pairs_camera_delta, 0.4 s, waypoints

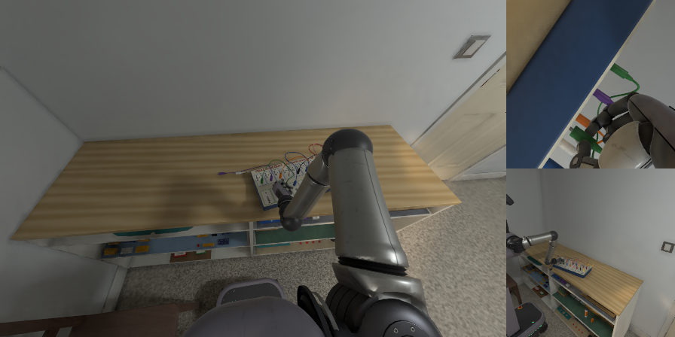R 141 64 719, 56 -39 74, -80 -48 36, 2, tips 15 28 90, 16 46 91, 6 38 53, -9 37 46. Base. Head -8 52. Camera 674, 0 -61 -79

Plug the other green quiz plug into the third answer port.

position x=+2 y=+8 z=+7 rotation rx=-0.7 ry=-0.2 rz=+0.1 grip=-2 thumb thumb_x=+3 thumb_y=+16 thumb_z=-8 index index_x=+4 index_y=-16 index_z=-12 middle middle_x=+0 middle_y=+0 middle_z=+0 ring ring_x=+0 ring_y=+0 ring_z=+0 | base forward=+0 left=+0 turn_left=+0.0
